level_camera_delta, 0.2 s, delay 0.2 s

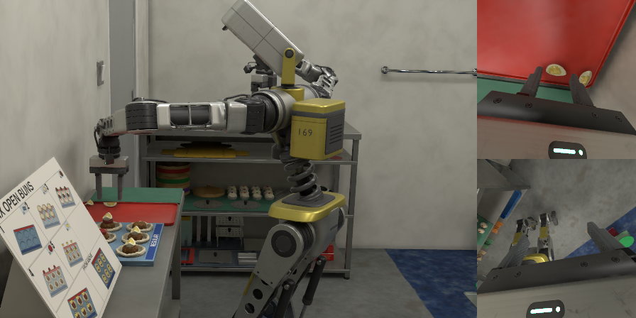R 98 294 2269, 0 100 0, 52 0 85, 110. L -384 526 1854, 0 100 0, -100 0 3, 52. Camera 1429, 1 21 98, 100 -3 0

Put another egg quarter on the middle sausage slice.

L500520500501500500484
